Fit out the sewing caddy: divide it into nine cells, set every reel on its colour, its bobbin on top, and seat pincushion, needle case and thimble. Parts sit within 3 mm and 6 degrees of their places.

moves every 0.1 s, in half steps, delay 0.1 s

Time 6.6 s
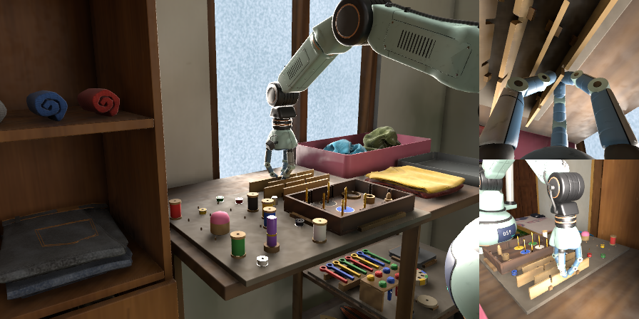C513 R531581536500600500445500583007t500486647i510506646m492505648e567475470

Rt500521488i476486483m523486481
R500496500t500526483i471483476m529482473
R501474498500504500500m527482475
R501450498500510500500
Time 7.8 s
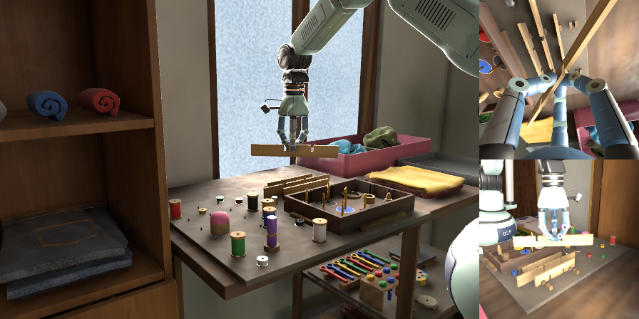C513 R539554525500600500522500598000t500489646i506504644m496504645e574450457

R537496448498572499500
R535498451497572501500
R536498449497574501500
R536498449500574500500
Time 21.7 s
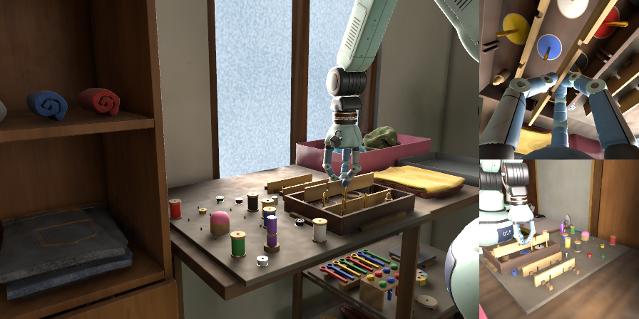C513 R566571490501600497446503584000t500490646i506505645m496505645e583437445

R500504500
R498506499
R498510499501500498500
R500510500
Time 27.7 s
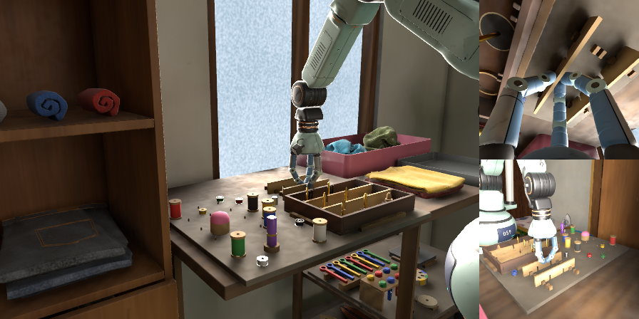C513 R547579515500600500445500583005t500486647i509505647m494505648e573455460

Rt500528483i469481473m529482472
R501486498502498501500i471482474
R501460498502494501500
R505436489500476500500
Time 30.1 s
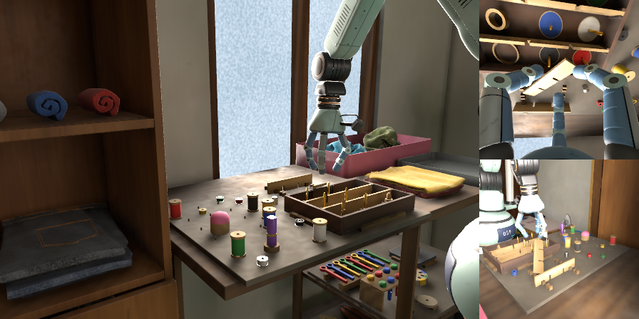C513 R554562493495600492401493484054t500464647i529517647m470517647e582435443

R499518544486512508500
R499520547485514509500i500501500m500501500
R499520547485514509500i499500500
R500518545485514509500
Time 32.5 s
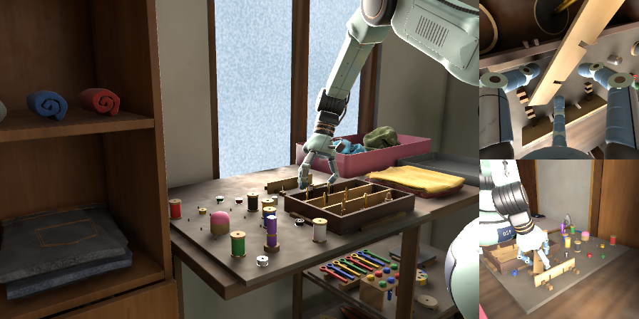C513 R549581513474591468404477514061t500461647i533519647m467520647e582465472

R500500500
hold
Rt500505500i495497500m505497500
hold
R501500498498500499500t500505500i495497500m505497500
R498500499t500505500i495497500m505497500
Rt500505500i495497500m505497500
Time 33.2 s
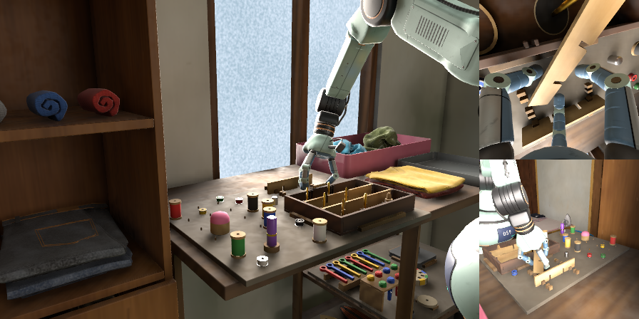C513 R549581513474591467404478514051t500466647i529517647m471517647e582465472

R497500501t500505500i495497500m505497500
R497498501499498497500t500505500i495497500m505497500
R494498501500498493500t500505500i495497500m505497500
R494498501501498491500t500505500i495497500m505497500
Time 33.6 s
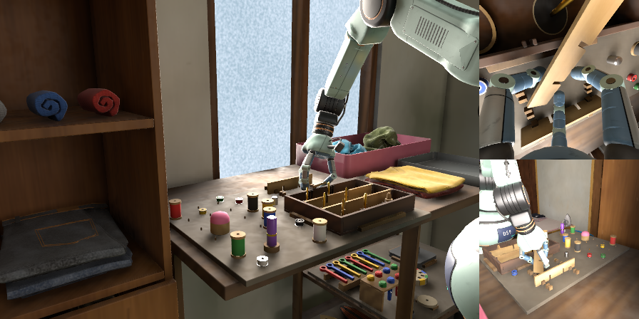C513 R549581513475591467403479513038t500472647i523513647m477514647e582465472

R496498500501496491500t500505500i495497500m505497500
R494496501500496493500t500505500i495497500m505497500
R494498501498498492500t500505500i495497500m505497500
R494498501499498490500t500505500i495497500m505497500
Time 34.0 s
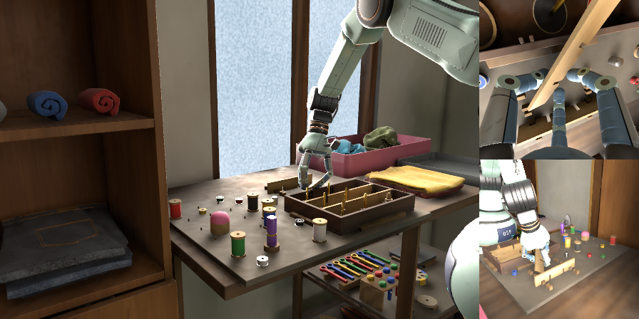C513 R548581513482592467402485511025t500479647i518510647m482511647e579466471

R493498500501496491500t500505500i495497499m505497499
R494498501500496493500t500505500i494497499m506496499
R494498501498498492500t500505500i495497500m505497500
R494498501498498492500t500505500i496497500m504497500
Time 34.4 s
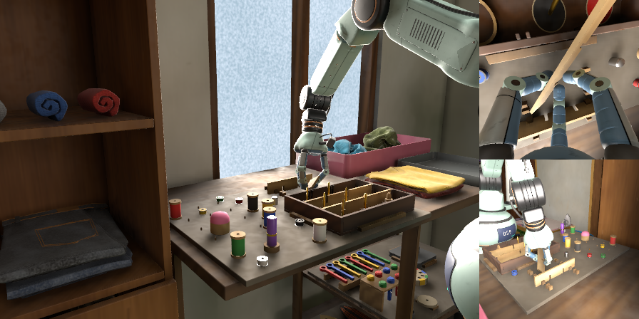C513 R547580513489593466401491509013t500485647i512507647m488507647e577467471

R494498501500496493500t500501500i496497500m505497500
R496498500500496493500i495496499m501499499
R498500499500498493500t500503499i498498499m502499499
R499500502501498494500t500508497i494496496m506496496
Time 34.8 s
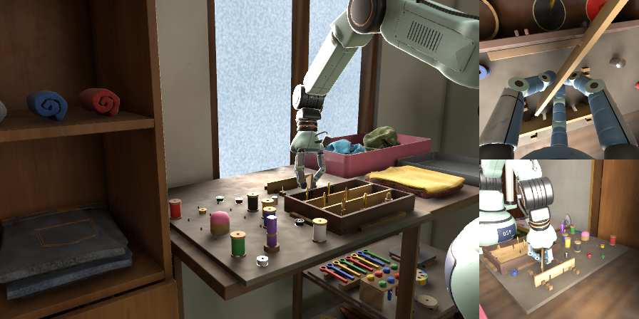C513 R546580513495593465400497506006t500486648i508505647m492505647e575469471

Rt500512495i490494493m511493494
Rt500513493i487491490m514491491
Rt500512494
Ri488491492
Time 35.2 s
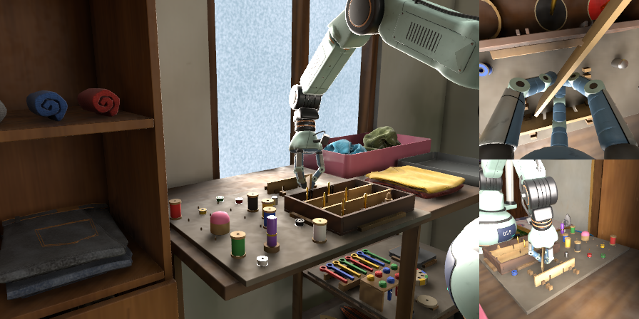C513 R546580514498594465400500505002t500488647i506505646m494504646e574469471

R500496500t500514492i485490489m516490489
R500482500501504498500t500522487i476485480m524485480
R502470501502510497500t500526483i471482474m529483474
R507476507509530489500t500526483
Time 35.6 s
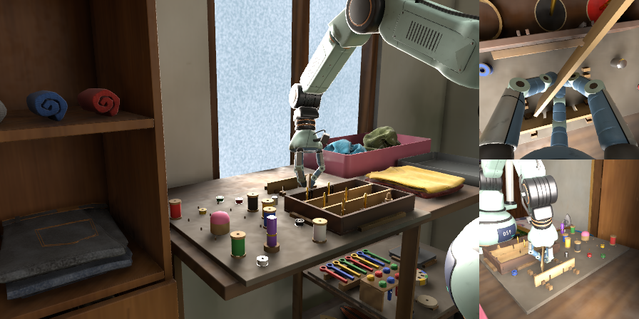C513 R546578514498594466400501507000t500489647i505504646m495504646e574468470

R513490510515550483500
R513500510517560480500
R513506510519562481500
R510510511519560484500
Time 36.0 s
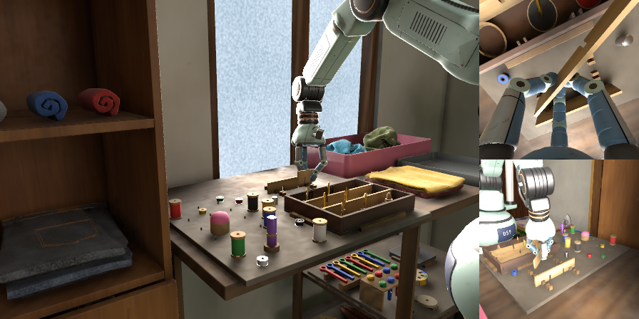C513 R548575516499597475408509539000t500490646i505505645m495504645e575462467

R509512508519558488500
R506518506517550492500
R505522503513538494500
R503516502507520497500
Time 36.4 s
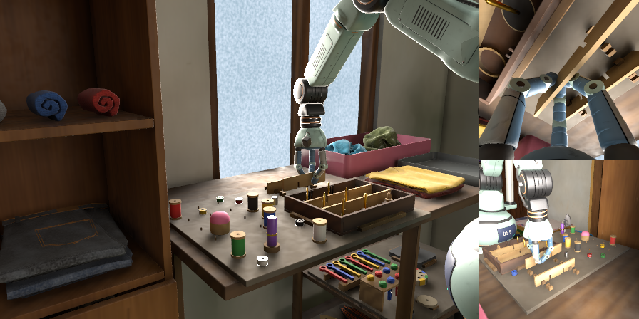C513 R550578518501599489434509575000t500490646i505505645m495504645e575459464

hold
hold
hold
R500500500503498502500
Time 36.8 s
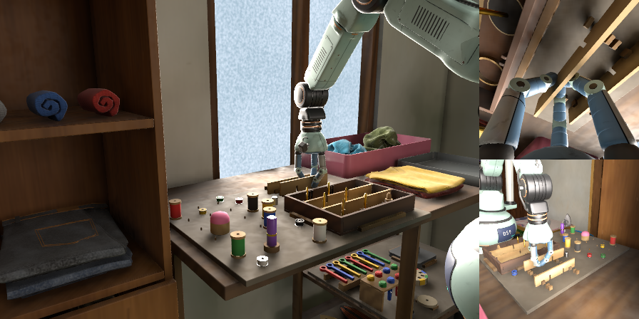C513 R551580518502600492441508580000t500490646i505505645m495504645e575459464

R500502500508494505500
R500504500508492505500
R500504500
R500504500
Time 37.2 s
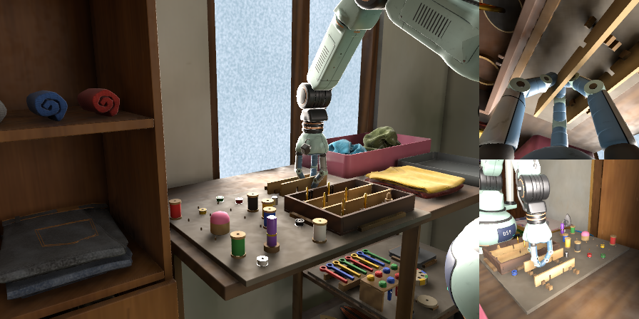C513 R551581518499600497438502578000t500490646i505505645m495504645e575457463

R500506500
R500506500
R500504500
R500500500
hold
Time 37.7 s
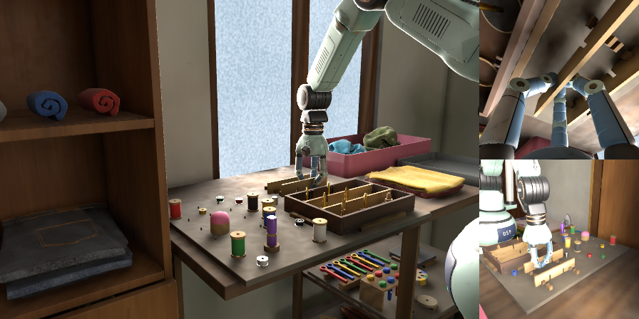C513 R551582518499600496438502578000t500490646i505505645m495504645e575458464

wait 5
R501500498
hold
hold
R500502500
hold
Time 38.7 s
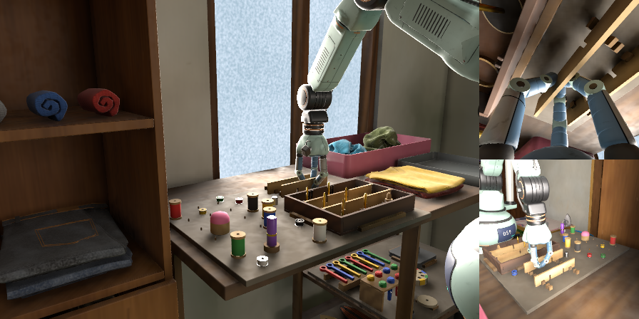C513 R551582518499600496438502578000t500490646i505505645m495504645e575458464

R500504500
R500506500
R500508500
R500508500
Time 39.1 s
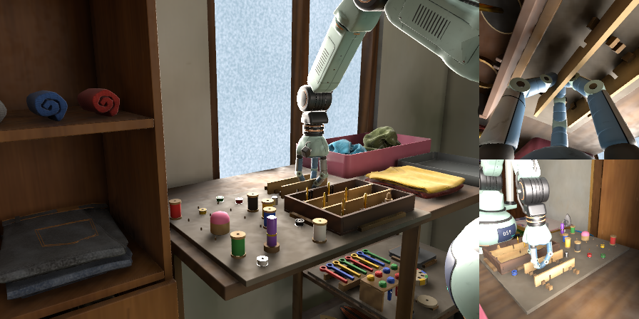C513 R551583518499600496438502578000t500490646i505505645m495504645e575458464

R500506500
R500504500
hold
R500502500
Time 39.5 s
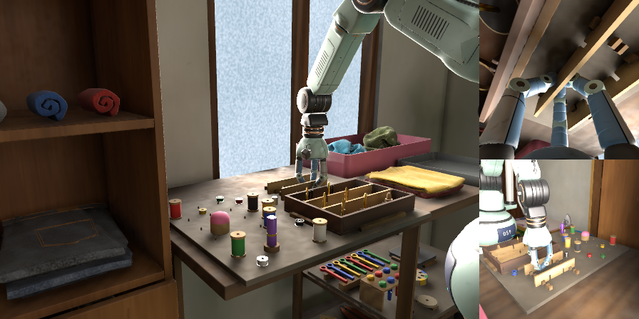C513 R551584518499600497438502578000t500490646i505505645m495504645e575459464

hold
hold
Rt500518489i479486483m521487483
Rt500506497i493496496m507496496
Rt500499500i501501500m499501500
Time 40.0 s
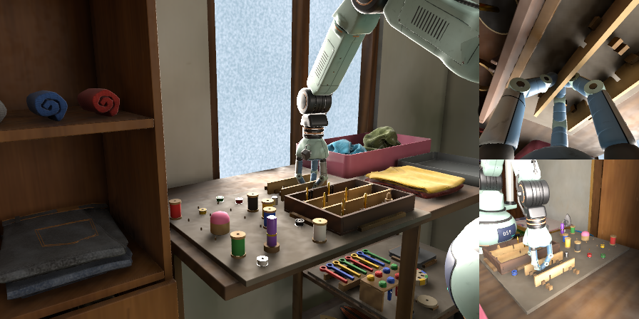C513 R551585518499600497438502578000t500490646i505505645m495504645e575459465

Rt500497500i503502500m497502500
Rt500495500i505503500m495503500
Rt500490499i510504500m491505500
Rt500492500i510504501m491504501
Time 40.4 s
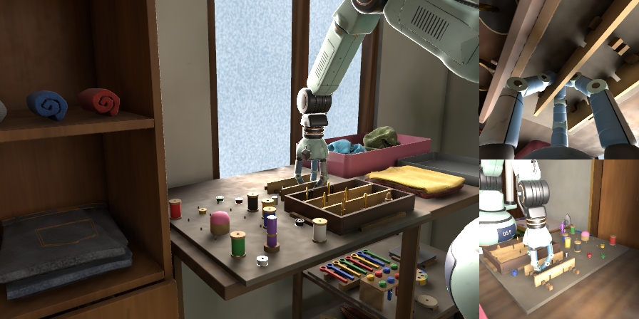C513 R551585518499600497438502578007t500486647i508507646m492506646e575459465

Rt500496500
hold
Rt500501500i501500500
R498498499
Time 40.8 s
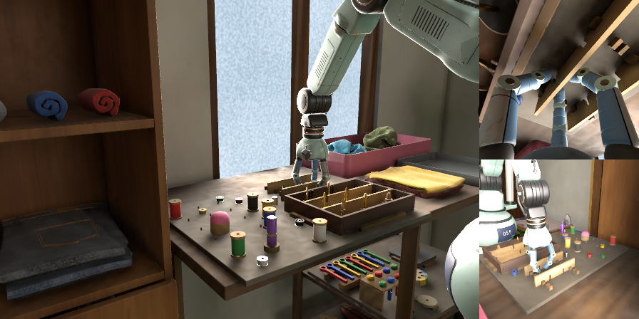C513 R551585518499600497438502578025t500479647i517511647m483510647e575459465

R493492496501502498500
R487486490503506499500
R481480486503508499500
R477478484503510499500
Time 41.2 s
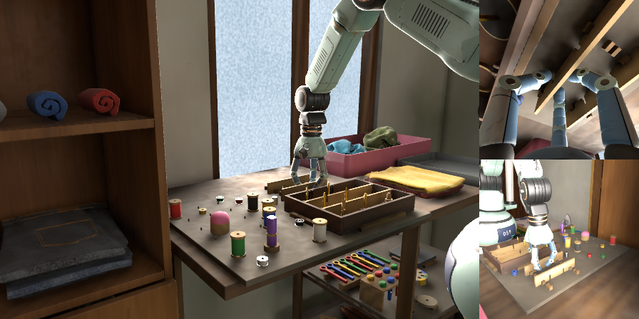C513 R549582517500600498440502580024t500479646i517510647m483510647e574458463

R481484486503510499500
R485490490503506499500
hold
R498500499
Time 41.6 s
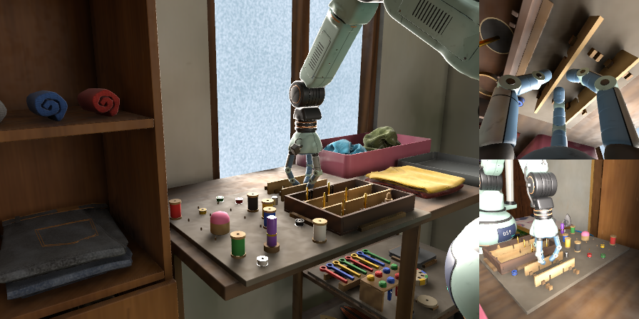C513 R545579514500600500444500583024t500479646i517510647m483510647e572455460

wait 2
R500502500t500505500i496497500m505497500
R500502500502502501500
R500502500t500505500i496497500m505497500
Rt500505500i495497500m505497500
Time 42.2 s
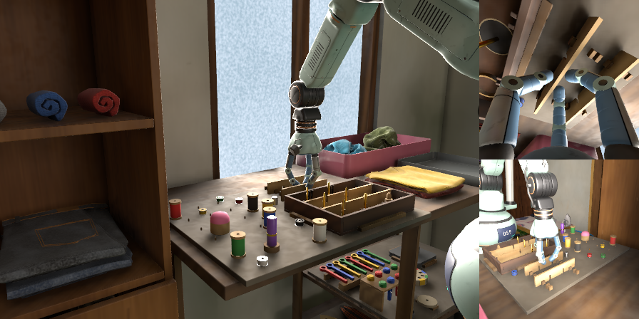C513 R545579514500600500445500583018t500483647i515509647m486508647e572455459

Rt500505500i495498500m505497500
Rt500505500i495497500m505497500
Rt500500499i495497500m505497500
Rt500499500i499499500m506496499
